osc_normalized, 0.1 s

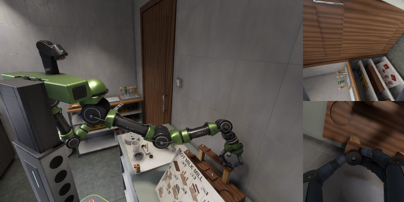R 380 -891 174, 0 1 -100, 21 98 1, 26, tips 0 -22 144, 12 22 146, -12 21 146. L 598 58 191, 90 -28 -33, -30 14 -94, 126, tips 0 103 127, 12 -102 129, -12 -102 129. Base. Camera -381 -786 805, 83 43 -36, 46 -89 -1

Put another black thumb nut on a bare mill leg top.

[0.000, 0.000, 0.000, 0.000, 0.002, 0.058, 0.63, 0.000, 0.000, 0.000, 0.000, 0.000, 0.000, 0.000, 0.000, 0.000, 0.000, 0.000, 0.000, 0.000, 0.000, 0.000, -1.00, 0.000, 0.000, 0.000, 0.000, 0.000, 0.000, 0.000, 0.000, 0.000, 0.000, 0.000, 0.000]
